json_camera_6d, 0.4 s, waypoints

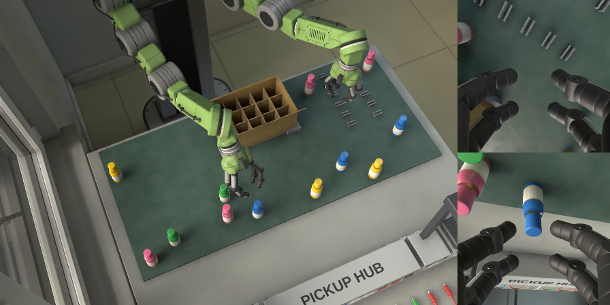R 62 104 1627, 34 75 57, 79 -56 26, 31, tips 19 -23 146, 18 23 147, -18 23 146, -18 -24 147. L 370 -199 1761, 4 47 88, 81 51 -30, 30, tips 18 23 146, 18 -23 146, -18 -23 147, -18 22 147. Base. Camera 1647, -4 -47 -88
{"right": {"position": [0.062, 0.104, 1.627], "rotation": [-0.512, -0.361, 0.780, 0.787, -0.561, 0.257], "gripper": 0.031, "thumb": [0.019, -0.023, 0.146], "index": [0.018, 0.023, 0.147], "middle": [-0.018, 0.023, 0.146], "ring": [-0.018, -0.024, 0.147]}, "left": {"position": [0.370, -0.199, 1.761], "rotation": [0.589, -0.725, 0.356, 0.807, 0.507, -0.304], "gripper": 0.030, "thumb": [0.018, 0.023, 0.146], "index": [0.018, -0.023, 0.146], "middle": [-0.018, -0.023, 0.147], "ring": [-0.018, 0.022, 0.147]}, "base": [0.000, 0.000, 0.000]}

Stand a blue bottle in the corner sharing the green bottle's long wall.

{"right": {"position": [0.063, 0.108, 1.636], "rotation": [-0.512, -0.360, 0.780, 0.787, -0.561, 0.257], "gripper": 0.031, "thumb": [0.019, -0.023, 0.146], "index": [0.018, 0.023, 0.146], "middle": [-0.018, 0.023, 0.146], "ring": [-0.018, -0.024, 0.146]}, "left": {"position": [0.370, -0.194, 1.769], "rotation": [0.589, -0.725, 0.356, 0.807, 0.507, -0.303], "gripper": 0.030, "thumb": [0.018, 0.023, 0.146], "index": [0.018, -0.022, 0.146], "middle": [-0.018, -0.023, 0.147], "ring": [-0.018, 0.022, 0.147]}, "base": [0.000, 0.000, 0.000]}
